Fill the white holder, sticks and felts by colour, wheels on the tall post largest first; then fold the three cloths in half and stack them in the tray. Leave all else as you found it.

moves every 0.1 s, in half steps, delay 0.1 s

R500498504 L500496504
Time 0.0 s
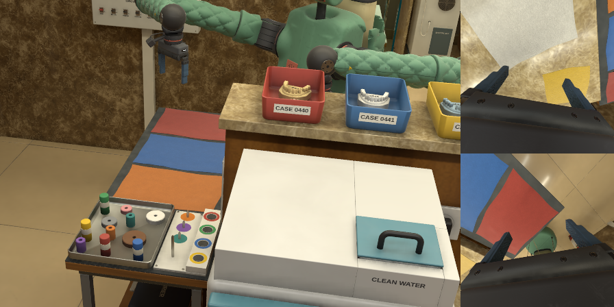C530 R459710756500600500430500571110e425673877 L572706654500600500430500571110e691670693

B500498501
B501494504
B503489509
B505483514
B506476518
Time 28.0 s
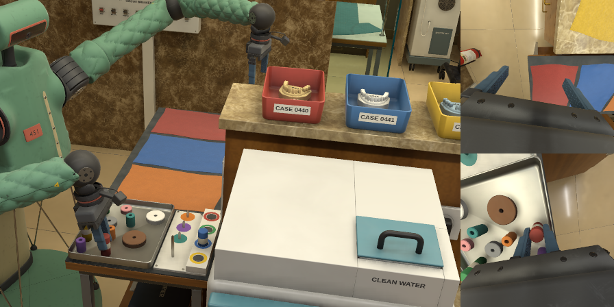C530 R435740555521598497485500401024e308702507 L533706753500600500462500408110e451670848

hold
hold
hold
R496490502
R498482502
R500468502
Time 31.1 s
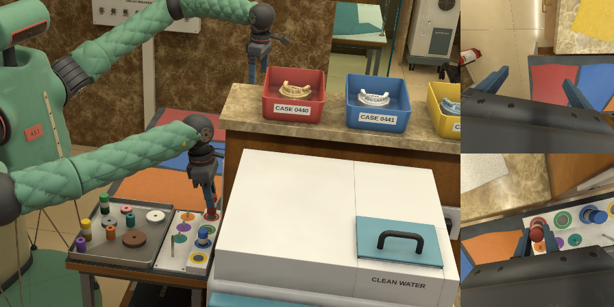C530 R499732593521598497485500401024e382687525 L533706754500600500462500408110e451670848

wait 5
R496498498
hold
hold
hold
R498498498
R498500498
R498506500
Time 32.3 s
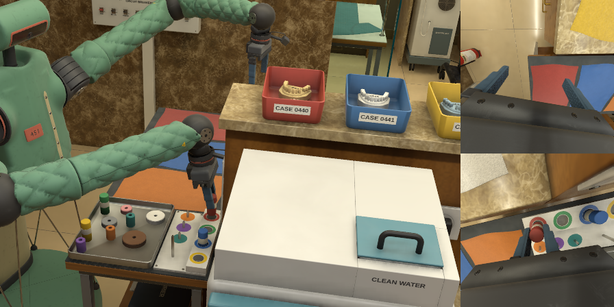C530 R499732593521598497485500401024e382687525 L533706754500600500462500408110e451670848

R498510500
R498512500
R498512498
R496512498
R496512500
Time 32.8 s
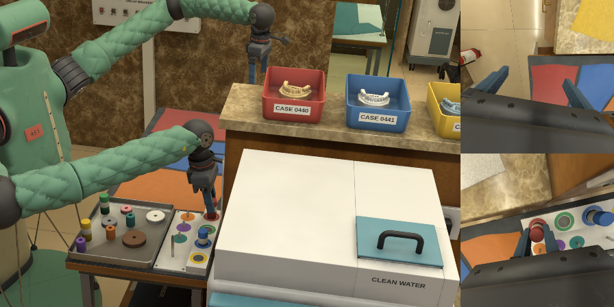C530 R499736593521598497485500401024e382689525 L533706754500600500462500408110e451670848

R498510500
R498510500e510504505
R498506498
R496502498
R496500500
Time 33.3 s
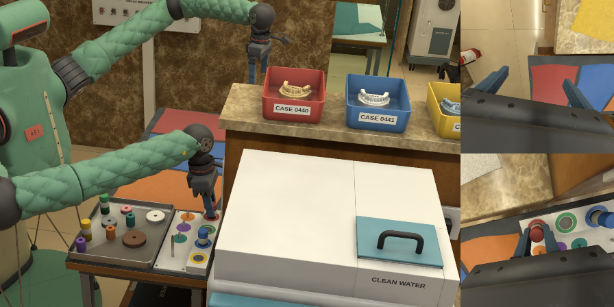C530 R500739593521598497485500401024e382690525 L533706754500600500462500408110e451670848

hold
hold
hold
R498496498500500500520
hold
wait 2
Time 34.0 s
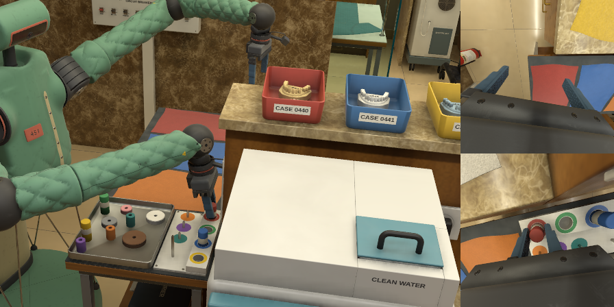C530 R499739593521598497485500401030e382690525 L533706754500600500462500408110e451670848

R498498500
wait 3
R496490500
R496482500
R492470500
R486460501
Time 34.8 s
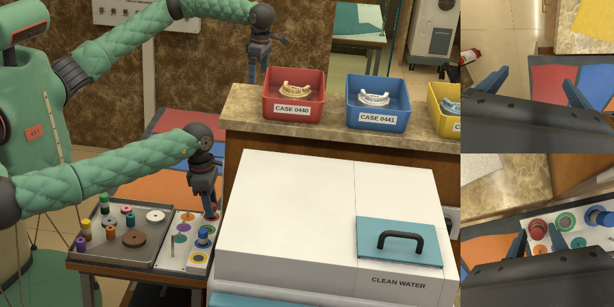C530 R499738593521598497485500401044e382689525 L533706754500600500462500408110e451670848

R472454502
R458454504
R436464504e467486486
R417474507
R403486509
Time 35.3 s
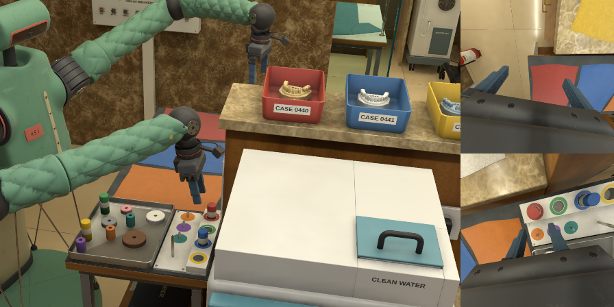C530 R489727594521598496485500401044e376685523 L533706754500600500462500408110e451670848

R401494508
R399498508500500500500e441504475
R397496508e439502477
R397496510e441504479
R397498510e443510481
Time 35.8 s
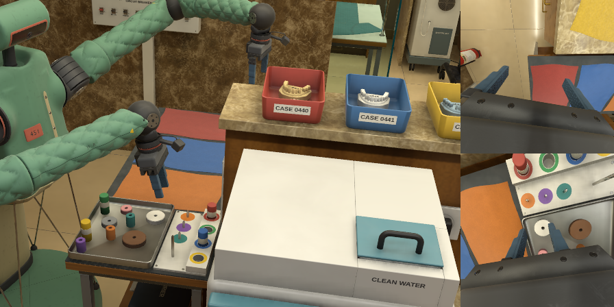C530 R463726597522598496485500401044e359685516 L533706754500600500462500408110e451670848

R399498508e443510483
R399498508e439510483
R401500508e441512485
R405508509e443514487
R421520508
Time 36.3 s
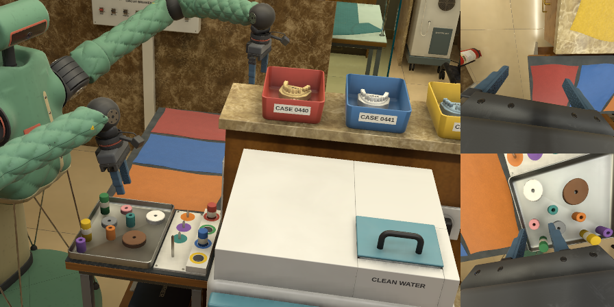C530 R438726600522598496485500401044e341687511 L533706754500600500462500408110e451670848

R440530507
R460536504
R476540503
R488536501
R494528500
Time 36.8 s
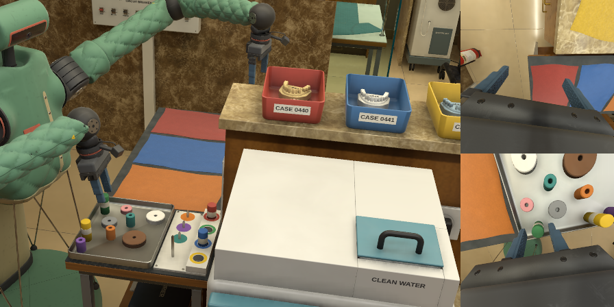C530 R426735601521598496485500401044e332692509 L533706754500600500462500408110e451670848

R498520498
R498512498
hold
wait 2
R498498500500500500497
hold
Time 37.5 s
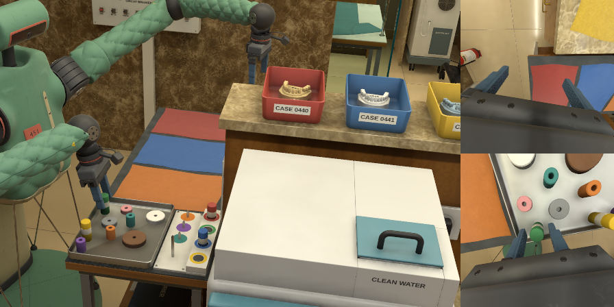C530 R426740601521598496485500401044e331694508 L533706754500600500462500408110e451670848

hold
R498498500500500500497
hold
R498498500500500500497
hold
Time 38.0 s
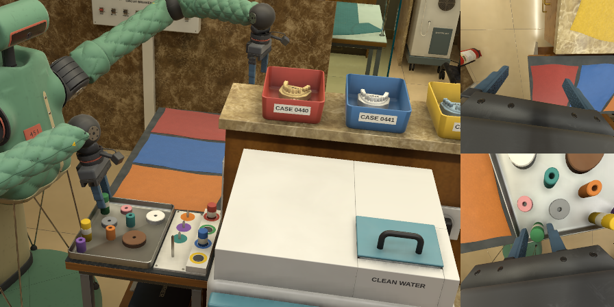C530 R426740601521598496485500401038e332694508 L533706754500600500462500408110e451670848

R496498498500500500497
hold
R498496500500500500497
hold
R498498500500500498497
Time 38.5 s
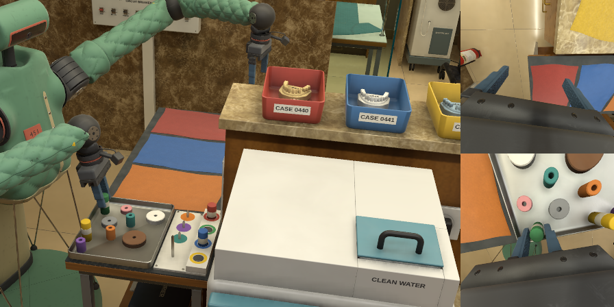C530 R426740601521598496485499401029e332694508 L533706754500600500462500408110e451670848

hold
R496498498500500500497
hold
R498498500500500500497
hold
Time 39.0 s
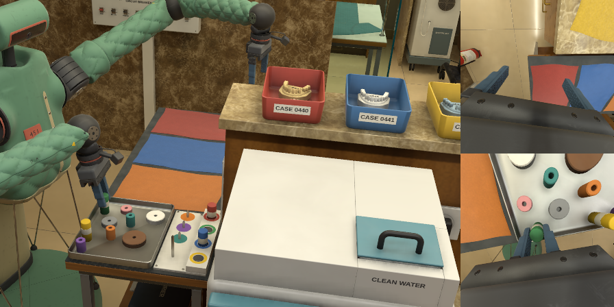C530 R426740601521598496485499401024e332694508 L533706754500600500462500408110e451670848

R498498500502500500497
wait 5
R498498500
hold
hold
R498492500
R498484500e506490502
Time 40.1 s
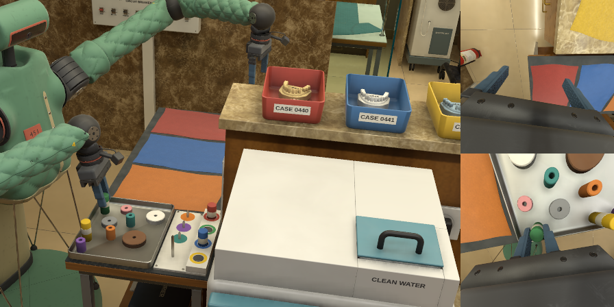C530 R426740601521598497485500401024e332694508 L533706754500600500462500408110e451670848

R500472498e504484502
R504460498
R514452495
R529448490
R547454483
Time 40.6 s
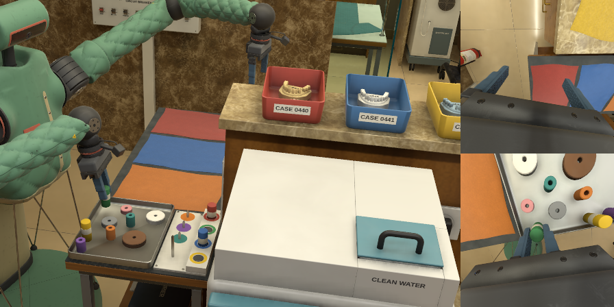C530 R427733601521598497485500401024e333690509 L533706754500600500462500408110e451670848

R561468479
R574482474e549490511
R580492472e551492511
R584496471e555494513
R582498473498500498500
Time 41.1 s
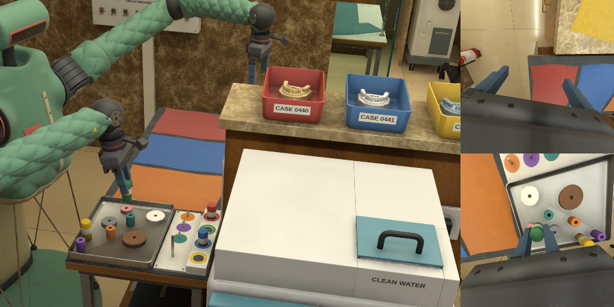C530 R445725595520598497485500401024e342687511 L534706754500600500462500408110e451670848

R584496471
R582496473
R584498471
R582498471e555500517
R584498471e559494521
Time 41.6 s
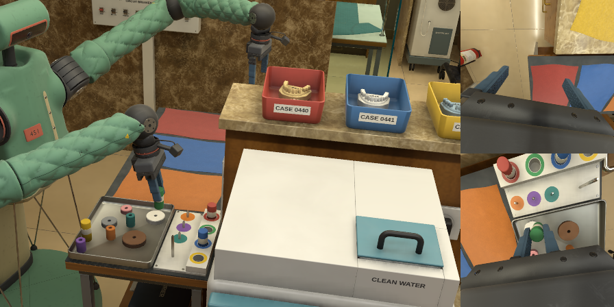C530 R467725588520598497485500401024e355687514 L534706754500600500462500408110e451670848

R584496473
R578500474
R573504476
R563510478
R549518483e541510516
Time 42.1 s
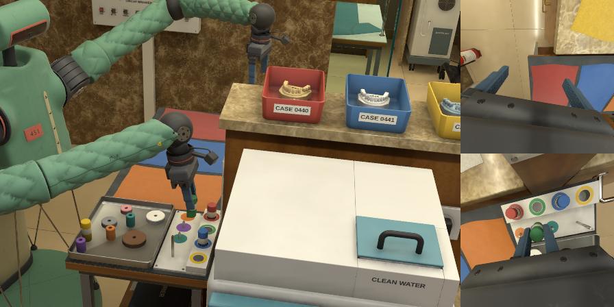C530 R489726581520598497485500401024e369687519 L534706754500600500462500408110e451670848

R531520490e529508512
R516520495
R506514498
R502510498
hold
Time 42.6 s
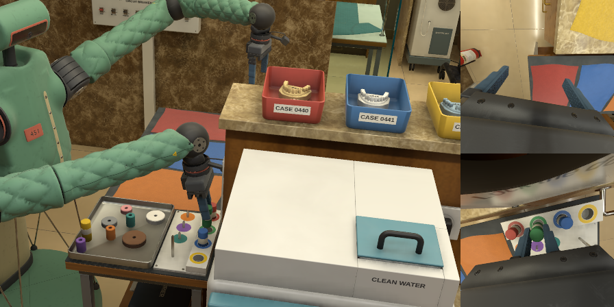C530 R497731578521598497485500401024e374688521 L533706754500600500462500408110e450670848

R498500498
R496498500
hold
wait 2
R498498498
R498502498
